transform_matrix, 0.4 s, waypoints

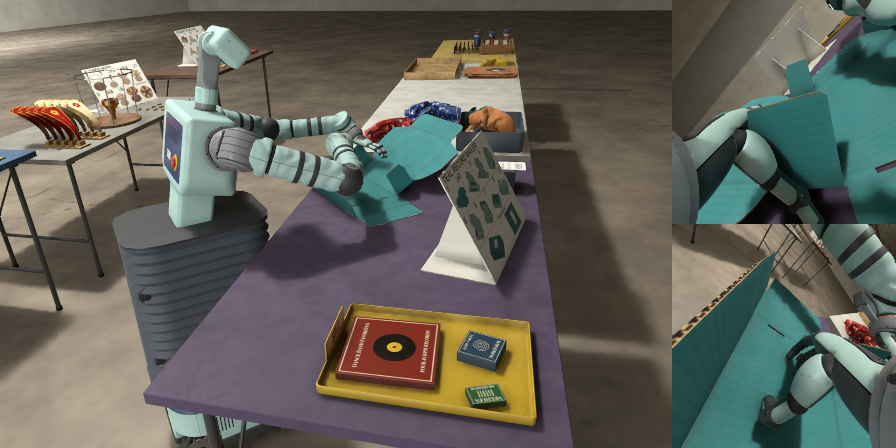R 501 35 7, 0 0 -100, 31 95 0, 39, tips 13 4 96, 13 74 96, 5 37 63. L 677 73 42, 11 -38 -92, -27 88 -39, 81, tips 12 31 89, 17 -110 89, 3 -111 91. Base. Camera -257 -1576 698, 38 82 -43, 89 -45 -6
right matrix: -0.952 0.307 -0.002 0.501 0.307 0.952 -0.001 0.035 0.002 -0.002 -1.000 0.007; gripper: 0.039; thumb: 0.013 0.004 0.096; index: 0.013 0.074 0.096; middle: 0.005 0.037 0.063
left matrix: -0.958 -0.266 0.106 0.677 -0.286 0.881 -0.376 0.073 0.007 -0.391 -0.920 0.042; gripper: 0.081; thumb: 0.012 0.031 0.089; index: 0.017 -0.110 0.089; middle: 0.003 -0.111 0.091
base: 0.000 0.000 0.000

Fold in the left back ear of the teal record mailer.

right matrix: -0.951 0.310 -0.005 0.502 0.310 0.951 0.000 0.034 0.005 -0.002 -1.000 -0.002; gripper: 0.036; thumb: 0.014 0.008 0.097; index: 0.012 0.075 0.097
left matrix: -0.984 -0.165 0.074 0.631 -0.181 0.907 -0.381 0.074 -0.004 -0.388 -0.922 0.035; thumb: 0.013 0.031 0.089
